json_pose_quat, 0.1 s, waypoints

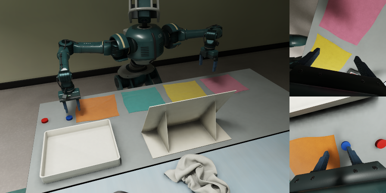R 233 -615 64, 2 0 -100, -23 -97 -1, 57. L 398 250 170, -1 0 -100, 100 -1 -1, 110. Base. Camera 1371 -813 807, -73 43 -53, 52 85 -2
{"right": {"position": [0.233, -0.615, 0.064], "rotation": [0.002, -0.993, 0.117, -0.007], "gripper": 0.057}, "left": {"position": [0.398, 0.250, 0.170], "rotation": [0.003, -0.709, -0.705, 0.001], "gripper": 0.110}, "base": [0.000, 0.000, 0.000]}

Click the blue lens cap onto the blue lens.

{"right": {"position": [0.224, -0.629, 0.061], "rotation": [0.000, -0.993, 0.120, -0.003]}, "left": {"position": [0.399, 0.250, 0.170], "rotation": [0.002, -0.712, -0.702, 0.001]}}
